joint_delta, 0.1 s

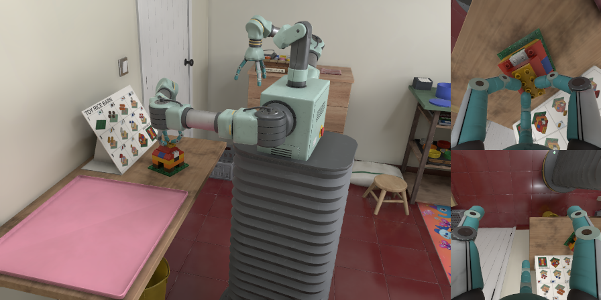R joints -14 107 41 114 -113 134 97, 327 -428 331, 0 0 -100, 35 94 0, 142, tips 0 -82 147, 71 41 147, -71 41 147. L joints 87 5 -87 71 -131 112 111, 550 -27 112, 0 0 -100, 15 99 0, 22, tips 0 24 133, 14 -9 133, -14 -8 133. Torso joints 398. Base. Camera -251 1230 777, 36 -83 -42, -91 -41 3

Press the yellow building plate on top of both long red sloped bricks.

R499501500499501499500500 L490500498498497492502485t500489494i487508491m513507491 B500500500
